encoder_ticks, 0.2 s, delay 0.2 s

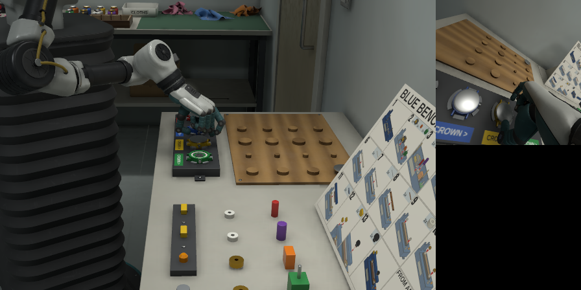R joints -41 30 128 -13 -68 71, 239 -379 35, 1 -1 -100, 72 -69 1, 28, tips 16 17 107, 16 77 108, 6 43 71, -10 41 63, -22 40 57. Torso joints 457. Base. Camera -411 -1452 551, 50 77 -39, 84 -54 2
1585,2394,3504,1900,1272,2860,28,16,17,107,16,77,108,6,43,71,-10,41,63,-22,40,57,457,0,0,2048

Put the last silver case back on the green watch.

1616,2579,3434,2023,1304,2963,29,16,17,107,15,78,108,6,43,74,-10,41,65,-22,40,59,457,0,0,2048
